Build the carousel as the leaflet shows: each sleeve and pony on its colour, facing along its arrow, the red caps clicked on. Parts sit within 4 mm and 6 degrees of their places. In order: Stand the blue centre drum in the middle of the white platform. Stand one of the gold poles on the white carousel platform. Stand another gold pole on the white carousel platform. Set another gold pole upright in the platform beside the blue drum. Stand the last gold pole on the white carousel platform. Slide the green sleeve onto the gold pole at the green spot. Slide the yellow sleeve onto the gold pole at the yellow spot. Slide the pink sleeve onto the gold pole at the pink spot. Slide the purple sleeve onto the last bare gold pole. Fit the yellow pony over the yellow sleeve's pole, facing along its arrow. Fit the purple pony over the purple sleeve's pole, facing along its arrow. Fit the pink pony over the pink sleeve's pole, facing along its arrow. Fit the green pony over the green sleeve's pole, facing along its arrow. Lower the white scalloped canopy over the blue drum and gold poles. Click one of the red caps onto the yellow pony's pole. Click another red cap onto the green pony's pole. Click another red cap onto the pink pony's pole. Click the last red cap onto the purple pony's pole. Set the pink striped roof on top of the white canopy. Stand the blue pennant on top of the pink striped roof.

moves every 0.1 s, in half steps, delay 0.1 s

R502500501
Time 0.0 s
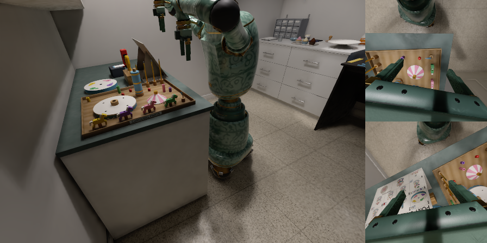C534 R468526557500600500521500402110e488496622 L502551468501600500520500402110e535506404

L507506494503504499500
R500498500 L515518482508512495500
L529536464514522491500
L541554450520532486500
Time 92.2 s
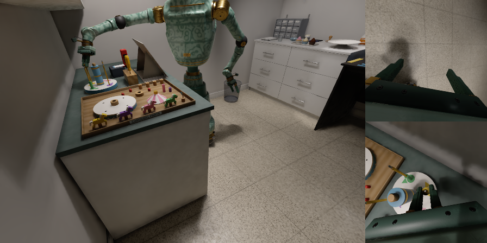C534 R332570537482584448406501534017e380511626 L624676629540589478514470406110e620560620

R500566500
R500570500
R500570500
R500566500
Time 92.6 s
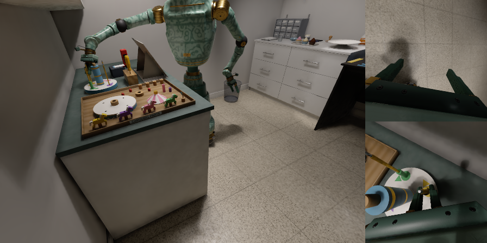C534 R332586537483584448406501534017e382519622 L624676629540589478514470406110e620560620

R502560501
R499548502
R499536502
R499520502
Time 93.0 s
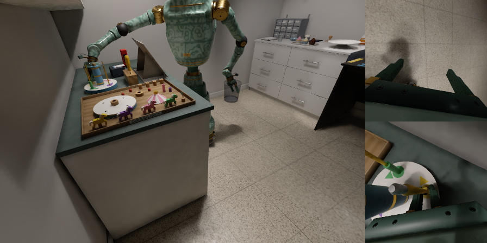C534 R332596537483584448406501534017e384524619 L624676629540589478514470406110e620560620

hold
hold
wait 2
R500500500500500500517
R500496500
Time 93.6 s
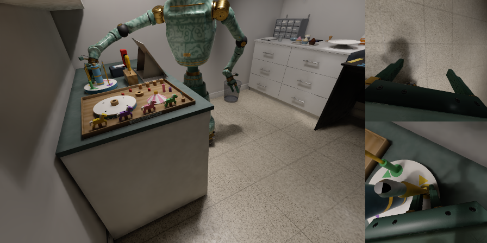C534 R332598537482584448406501534018e384525618 L624676629540589478514470406110e620560620

R502478501
R502458501
R500442500
R500438500
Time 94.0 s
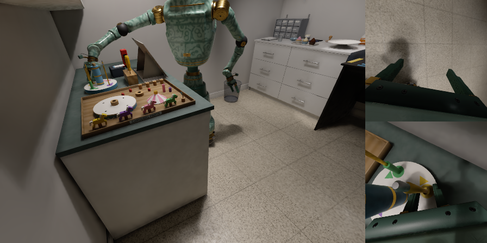C534 R332594537482584448406501534034e383523620 L624676629540589478514470406110e620560620

R500438500
R502438501
R502438501
R500438500
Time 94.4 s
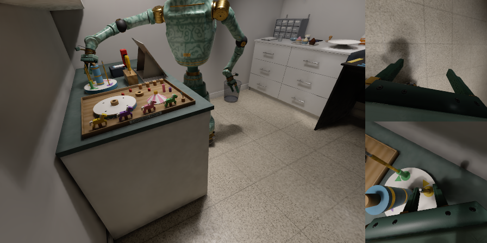C534 R332581537482584448406501534034e381517624 L624676629540589478514470406110e620561620

R500438500
R501438498
R501436498
R508436497
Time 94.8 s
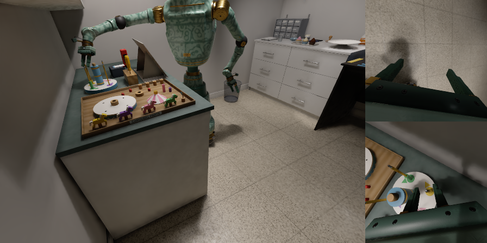C534 R332568537482584448406501534034e380511626 L624676629540589478514470406110e620561620

R538444487501504498500
R571454475501508498500
R598474466503510499500e498480504
R613492462504512500500
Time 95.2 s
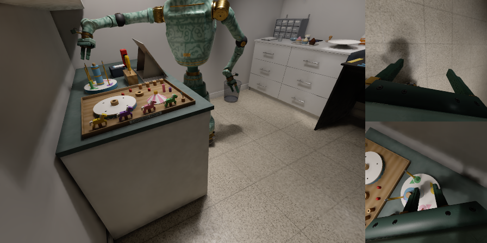C534 R341555534481584449407501537034e379506629 L624676629540589478514470406110e620560620

R615504460505514498500
R615510460503516497500
R616510459503518497500
R617512461505520498500
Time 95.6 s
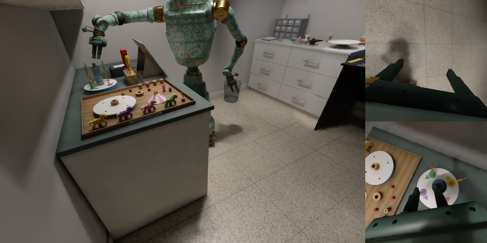C534 R362556527477585453411501546034e380505625 L624676629540589478514470406110e620560620

R617510461506520496500
R615512460504522495500e523494423
R617512461504522495500
R616510463505522498500
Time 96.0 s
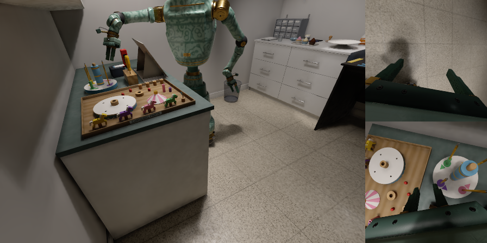C534 R387558519473588460419501558034e383505611 L624676629540589478514470406110e620560620

R617510461505522498500
R617512461506522496500
R617512461504522495500
R617510461504522495500
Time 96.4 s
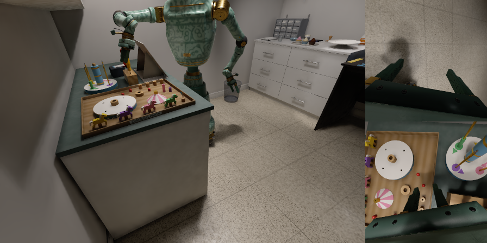C534 R411561511469589468429501571034e393505592 L624676629540589478514470406110e621560620

R619510462504520495500
R617510461504520495500
R616512463502520496500e598494428
R616516463502518496500e606494435
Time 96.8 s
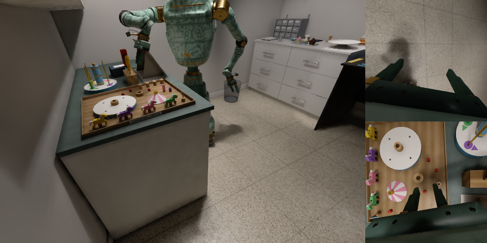C534 R438564502467592477443500582034e415505571 L624676629540589478514470406110e621560620

R615528462502516496500
R604546467502514496500
R584572474502512496500
R561588482502510496500
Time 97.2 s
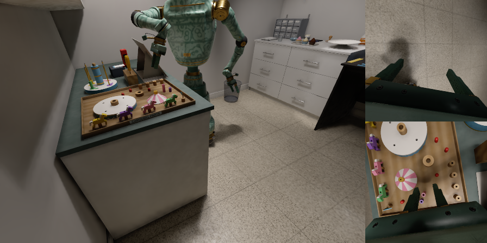C534 R459570496467593482452500588034e433508562 L624676629540589478514470406110e620560620

R534582490501506498500e559544494
R513560494498504499500
R501532498
hold
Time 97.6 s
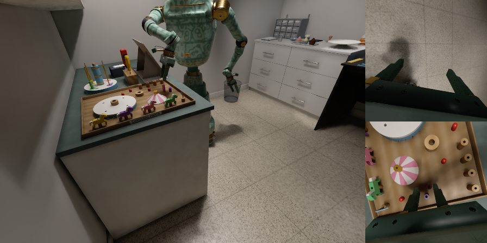C534 R468585493467593485457499590034e447517560 L624676629540589478514470406110e620561620

hold
hold
R496522505500498500506
R494544510
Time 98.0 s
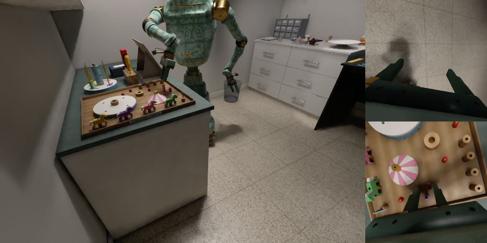C534 R468587493468593485457500590034e447518560 L624676629540589478514470406110e620560620

R494554510
R496548505
R499530502
hold
